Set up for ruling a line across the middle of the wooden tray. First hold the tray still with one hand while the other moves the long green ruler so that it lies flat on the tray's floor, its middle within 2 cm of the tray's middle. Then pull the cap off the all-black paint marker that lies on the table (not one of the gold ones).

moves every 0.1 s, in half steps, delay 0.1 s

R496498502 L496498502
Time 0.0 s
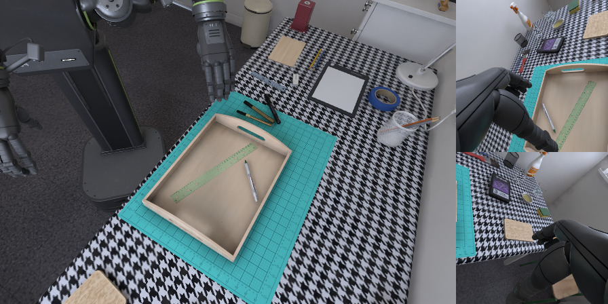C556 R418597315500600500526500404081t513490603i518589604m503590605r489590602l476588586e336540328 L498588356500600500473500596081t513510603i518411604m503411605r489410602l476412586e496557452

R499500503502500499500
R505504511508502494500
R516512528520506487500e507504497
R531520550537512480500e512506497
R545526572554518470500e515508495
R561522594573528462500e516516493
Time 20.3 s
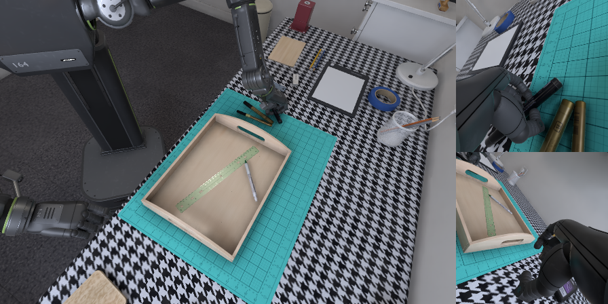C556 R442629290531595503595469509024t513514590i514565591m505536563r492534556l482533550e341604317 L555665403501600500404501473003t515472590i517451590m505464556r492467550l483467545e504567442

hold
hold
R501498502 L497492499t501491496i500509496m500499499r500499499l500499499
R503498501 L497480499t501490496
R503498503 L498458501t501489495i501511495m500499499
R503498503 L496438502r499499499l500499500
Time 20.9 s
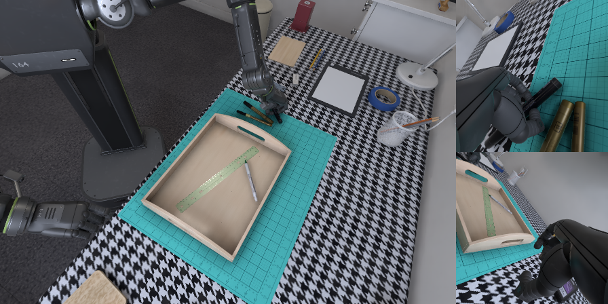C556 R442629290531595503595469509024t513514590i514565591m505536563r492534556l482533550e341603317 L555664403500600500404500473003t514472590i515451591m505463553r492466548l482466543e503565442

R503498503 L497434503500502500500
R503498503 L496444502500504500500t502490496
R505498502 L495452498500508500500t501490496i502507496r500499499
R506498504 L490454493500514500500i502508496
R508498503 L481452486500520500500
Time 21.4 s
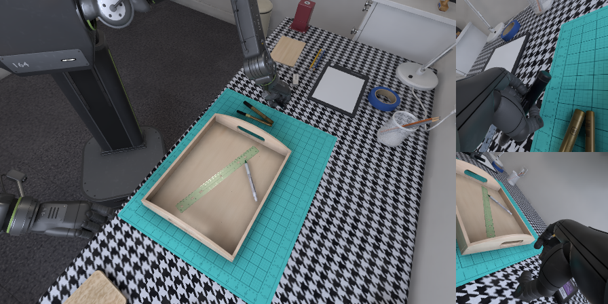C556 R444629290531595503595469509024t513514590i514565591m505536563r492534556l482533550e343603317 L555652403501600500403501476000t516467589i519457589m505462552r491464547l482465543e499557445

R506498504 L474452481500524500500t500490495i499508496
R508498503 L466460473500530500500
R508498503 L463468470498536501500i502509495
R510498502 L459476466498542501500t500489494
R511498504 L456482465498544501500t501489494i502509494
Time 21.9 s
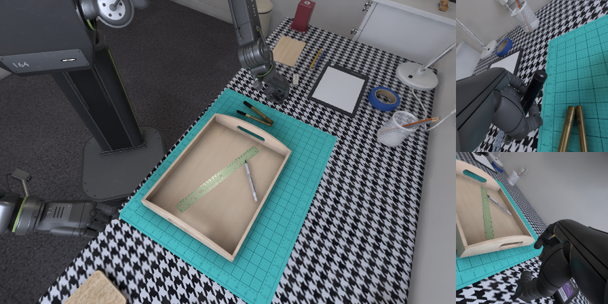C556 R446629290531595503595469509024t513514590i514565591m505536563r492534556l482533550e345603318 L549644398501600500400501496000t515467590i516458591m505462552r491464547l482465543e495550447

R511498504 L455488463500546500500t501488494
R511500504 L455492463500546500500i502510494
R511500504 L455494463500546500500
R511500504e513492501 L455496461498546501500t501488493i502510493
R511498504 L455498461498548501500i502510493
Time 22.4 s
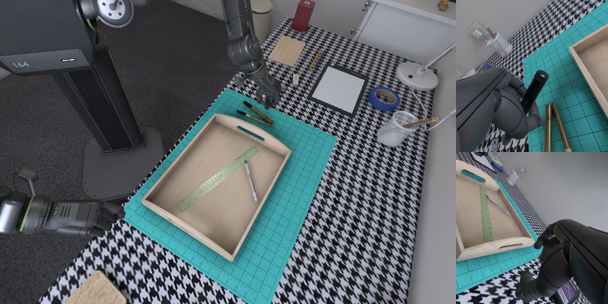C556 R449629291531595503595469509024t513514590i514565591m505536563r492534556l482533550e348603318 L540642390501600500405501530000t515466590i516458591m505462552r491464547l482465543e493548449

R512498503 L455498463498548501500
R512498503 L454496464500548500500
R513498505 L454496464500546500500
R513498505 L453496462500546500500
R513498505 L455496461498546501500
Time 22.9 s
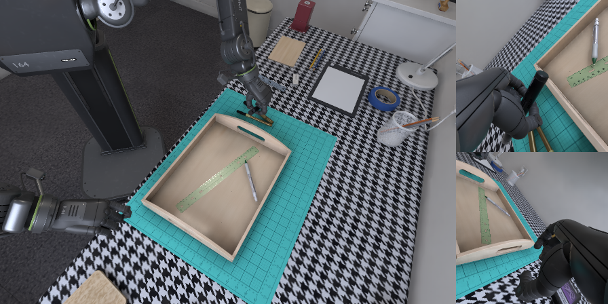C556 R452629291531595503595469509024t513514590i514565591m505536563r492534556l482533550e351601319 L531641381501600500421501561000t515466590i516458591m505462552r491464547l482465543e493547448

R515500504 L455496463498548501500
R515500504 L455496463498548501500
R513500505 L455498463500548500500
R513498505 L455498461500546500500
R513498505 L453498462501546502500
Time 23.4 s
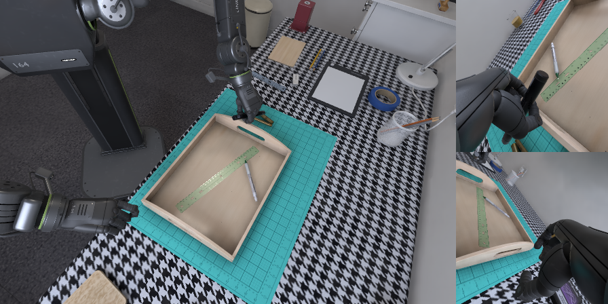C556 R455629292531595503595469509024t513514590i514565591m505536563r492534556l482533550e354601320 L522641373501600500446501584000t515466590i516458591m505462552r491464547l482465543e494544443

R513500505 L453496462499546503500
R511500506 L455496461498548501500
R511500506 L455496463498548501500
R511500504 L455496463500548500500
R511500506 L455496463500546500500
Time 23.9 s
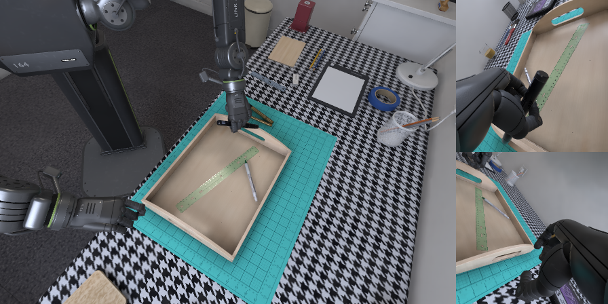C556 R458629293531595503595469509024t513514590i514565591m505536563r492534556l482533550e358601321 L512641364500600500478500598000t515466590i516458591m505462552r491464547l482465543e494540432

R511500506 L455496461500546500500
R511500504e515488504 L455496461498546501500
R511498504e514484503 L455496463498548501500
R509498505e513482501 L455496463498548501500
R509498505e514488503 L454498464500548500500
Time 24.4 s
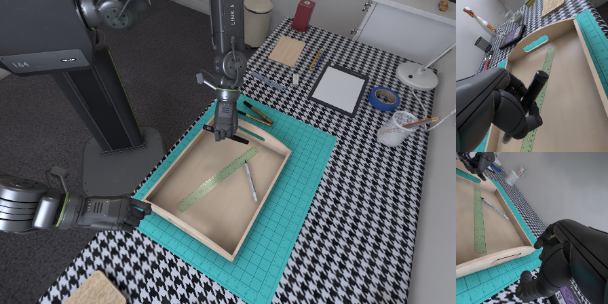C556 R461630293531595503595469509024t513514590i514565591m505536563r492534556l482533550e360599321 L503640356500600500513500599000t515466590i516458591m505462552r491464547l482465543e494538420

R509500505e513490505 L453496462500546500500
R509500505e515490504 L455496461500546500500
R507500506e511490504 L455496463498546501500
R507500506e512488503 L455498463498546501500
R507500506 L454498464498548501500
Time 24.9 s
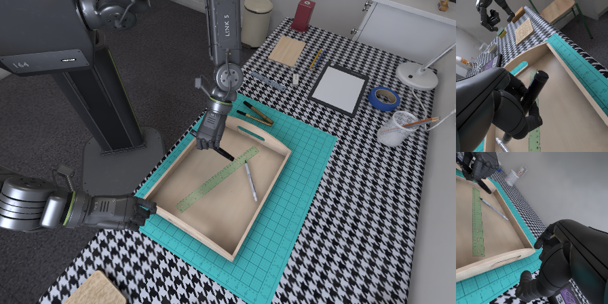C556 R464630294531595503595469509024t513514590i514565591m505536563r492534556l482533550e362596322 L494640347500600500546500589000t515466590i516458591m505462552r491464547l482465543e492537408

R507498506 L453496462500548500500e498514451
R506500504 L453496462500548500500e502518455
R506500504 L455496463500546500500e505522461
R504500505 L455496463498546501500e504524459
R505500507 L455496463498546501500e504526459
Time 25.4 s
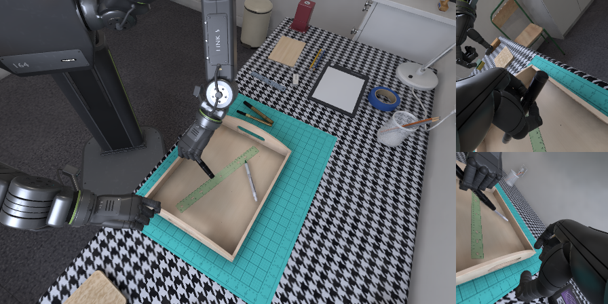C556 R466630295531595503595469509024t513514590i514565591m505536563r492534556l482533550e364596323 L484640339500600500574500567000t515466590i516458591m505462552r491464547l482465543e492540399

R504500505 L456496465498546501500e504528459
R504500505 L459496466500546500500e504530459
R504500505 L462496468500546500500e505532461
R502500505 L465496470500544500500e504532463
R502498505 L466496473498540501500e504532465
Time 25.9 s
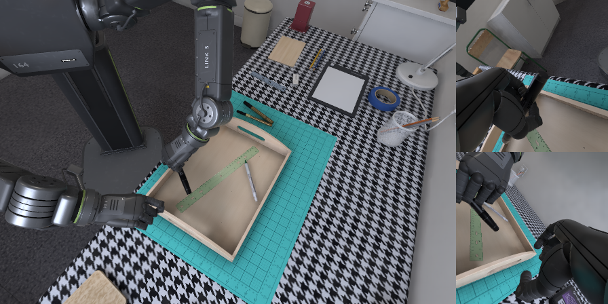C556 R467631295531595503595469509024t513514590i514565591m505536563r492534556l482533550e366596323 L476640332500600500591500541000t515466590i516458591m505462552r491464547l482465543e492544392

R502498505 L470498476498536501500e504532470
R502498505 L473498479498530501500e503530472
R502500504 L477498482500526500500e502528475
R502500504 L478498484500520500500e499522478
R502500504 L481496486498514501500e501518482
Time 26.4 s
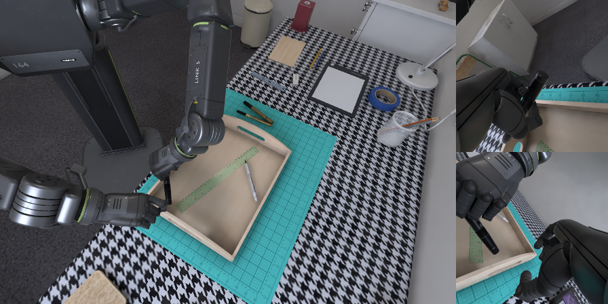C556 R468631296531595503595469509024t513514590i514565591m505536563r492534556l482533550e367596324 L470639326500600500599500515000t515466590i516458591m505462552r491464547l482465543e493551385

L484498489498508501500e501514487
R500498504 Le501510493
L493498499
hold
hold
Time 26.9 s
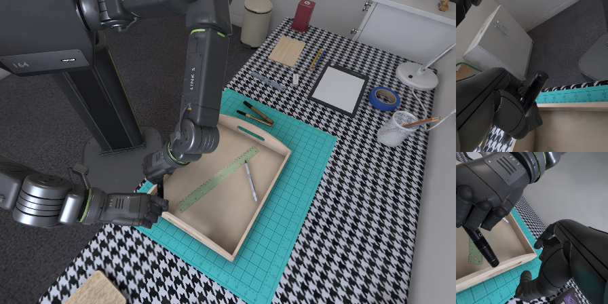C556 R469631296531595503595469509024t513514590i514565591m505536563r492534556l482533550e368596324 L468639324499600500600501510000t515466590i516458591m505462552r491464547l482465543e493553384

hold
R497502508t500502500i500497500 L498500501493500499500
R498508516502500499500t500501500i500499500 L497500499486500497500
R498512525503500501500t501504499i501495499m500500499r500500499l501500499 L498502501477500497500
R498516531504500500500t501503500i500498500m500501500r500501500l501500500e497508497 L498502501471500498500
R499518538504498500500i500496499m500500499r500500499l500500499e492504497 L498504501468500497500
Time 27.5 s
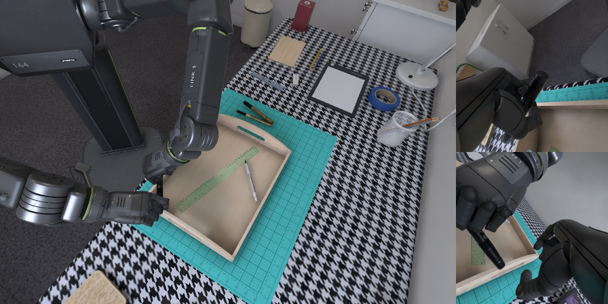C556 R469633298531595504595469509020t513517590i514561591m505536562r492534555l482533550e366597324 L468640323500600491600500510000t515466590i516458591m505462552r491464547l482465543e495553388

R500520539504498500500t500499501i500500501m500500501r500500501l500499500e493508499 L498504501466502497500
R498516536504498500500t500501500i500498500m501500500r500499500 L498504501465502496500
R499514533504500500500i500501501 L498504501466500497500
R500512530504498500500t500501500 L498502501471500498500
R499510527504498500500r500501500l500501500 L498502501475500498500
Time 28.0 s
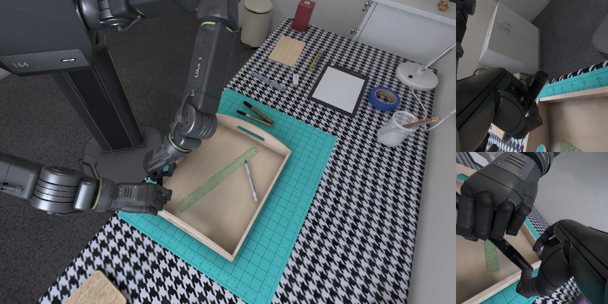C556 R470637306530595507595469508017t514519590i514560591m506537562r492533555l482532550e365598323 L468641323502594467600501509000t515466590i516458591m505462552r491464547l482465543e501556397

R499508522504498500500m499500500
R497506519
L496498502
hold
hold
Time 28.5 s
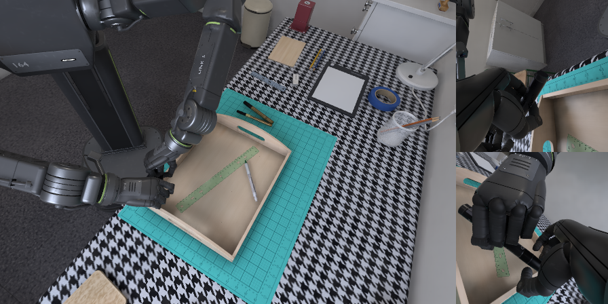C556 R470639310530595509595469509018t514518591i514561592m505537562r492534555l482533550e364599323 L468641322503591459600500509000t515466590i516458591m505462552r491464547l482465543e502558399

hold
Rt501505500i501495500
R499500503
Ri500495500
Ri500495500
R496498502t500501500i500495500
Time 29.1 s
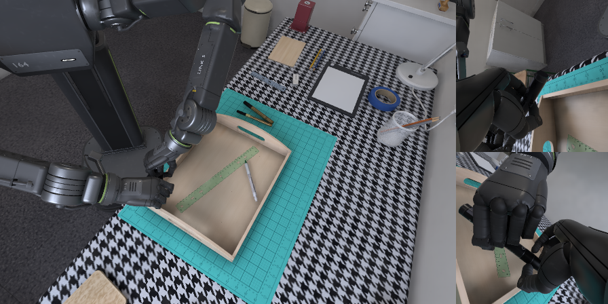C556 R470639310530595510595469509010t515523591i515555592m505537562r492534555l482533550e364600324 L468641322503591459600500509000t515466590i516458591m505462552r491464547l482465543e502558399

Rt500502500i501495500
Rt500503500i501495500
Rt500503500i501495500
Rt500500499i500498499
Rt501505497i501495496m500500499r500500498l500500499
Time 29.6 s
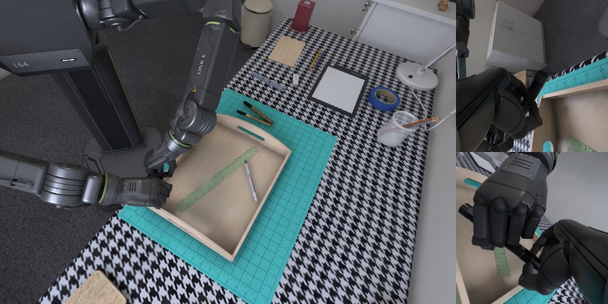C556 R470639310530595510595469509006t514525591i515550593m505537562r492534555l482533550e364600323 L468641322503591459600501509000t515466590i516458591m505462552r491464547l482465543e502558399

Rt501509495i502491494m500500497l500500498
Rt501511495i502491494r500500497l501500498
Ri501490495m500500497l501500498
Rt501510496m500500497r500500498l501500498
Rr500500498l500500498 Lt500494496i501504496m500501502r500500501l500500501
